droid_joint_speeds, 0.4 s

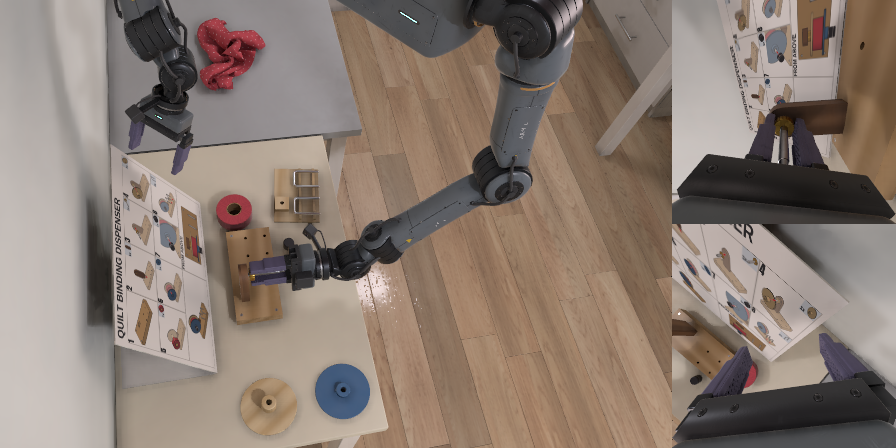R joints 79 57 -114 121 -48 -43 -51, 428 -261 232, 42 -2 -91, 19 -98 11, 94. L joints -1 16 -42 66 5 35 89, 450 35 111, 77 -63 1, 17 20 -96, 27. Torso joints 710. Base. Camera 836 432 1299, -43 -25 -87, -63 77 9

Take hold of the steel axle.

[0.00, 0.00, 0.00, 0.00, 0.00, 0.00, 0.00, 0.00, 0.18, 0.14, -0.51, -0.03, 0.57, -0.07, -1.56, 1.00, 0.000, 0.000, 0.000, 0.000]
